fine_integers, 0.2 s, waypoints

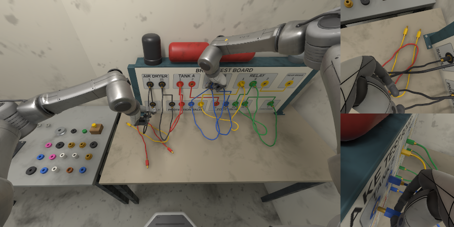R 744 -240 252, 33 17 -93, -4 -98 -19, 1, tips 18 38 122, 19 62 124, 7 49 68, -11 47 60. L 556 80 239, 43 -71 -56, 1 -62 79, 7, tips 17 -34 123, 18 -68 124, 7 -47 80, -10 -43 72. Base. Head -1 47. Camera 138 -1 703, 68 -1 -74, -1 -100 0
74382,-24040,25183,-29126,1084,-4918,74,1763,3835,12246,1888,6170,12353,674,4887,6780,-1076,4654,6039,55596,7968,23941,21963,2531,4929,685,1694,-3425,12266,1817,-6757,12415,663,-4703,7998,-1044,-4329,7178,0,0,0,-111,8212

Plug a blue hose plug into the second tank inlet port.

73981,-24034,25271,-29141,1097,-4923,0,1764,5933,11229,2286,4234,11196,672,4842,6828,-1074,4646,6085,55471,7966,24028,21965,2520,4949,691,1722,-3354,12199,1816,-6723,12413,628,-4751,8019,-1046,-4329,7187,-8,1,-4,-111,8212
